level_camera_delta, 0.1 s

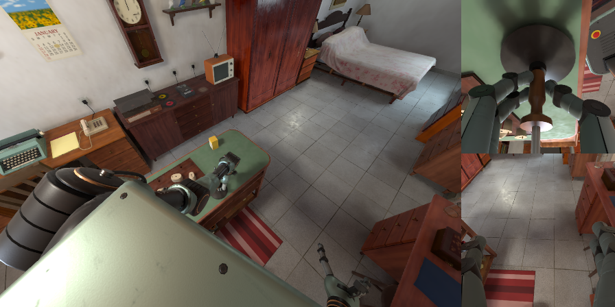R 375 663 28, 58 50 64, 73 3 -68, 126, tips 0 -75 146, 12 74 147, -12 74 147. L -85 847 416, -34 93 -16, 40 0 -92, 11, tips 0 16 145, 12 -14 147, -12 -12 146. Base. Head 30 52. Camera 906, -1 78 62, 100 1 0

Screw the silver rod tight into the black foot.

R500500500500500500500 L500500498500562500489t500491497i500508497m500506498 B500500500
